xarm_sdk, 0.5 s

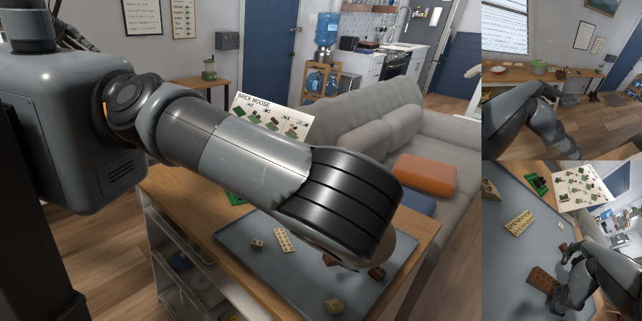R 369 -536 57, 19 -24 -95, 88 47 6, 27, tips 17 16 107, 27 76 109, 6 44 75, -13 40 67. L 439 349 468, 66 -33 -67, -41 -91 5, 96, tips 17 13 122, 29 -106 123, 6 -107 125, -18 -107 121. Base. Camera -263 -501 617, 81 34 -48, 41 -91 4
right.set_servo_cartesian([368.5, -536.4, 57.0, 176.6, 17.4, 116.9])
right.set_gripper_position(241)
right.move_thumb(17.4, 16.2, 107.5)
right.move_index(26.7, 76.4, 108.8)
right.move_middle(5.6, 43.6, 74.6)
right.move_ring(-13.1, 40.2, 66.7)
left.set_servo_cartesian([438.9, 348.9, 468.0, 176.0, -47.9, -21.4])
left.set_gripper_position(850)
left.move_thumb(16.8, 12.6, 122.0)
left.move_index(29.1, -106.0, 123.5)
left.move_middle(5.6, -106.9, 124.6)
left.move_ring(-18.0, -107.0, 121.0)
base.move(0.0, 0.0, 0.0)

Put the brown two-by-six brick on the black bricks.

right.set_servo_cartesian([364.8, -548.2, 44.4, 176.2, 18.3, 113.6])
right.set_gripper_position(245)
right.move_thumb(17.4, 16.3, 107.5)
right.move_index(26.9, 76.4, 108.8)
right.move_middle(5.6, 43.6, 74.7)
right.move_ring(-13.3, 40.7, 66.3)
left.set_servo_cartesian([439.8, 349.3, 467.5, 176.0, -47.8, -21.3])
base.move(0.0, -0.1, 0.0)
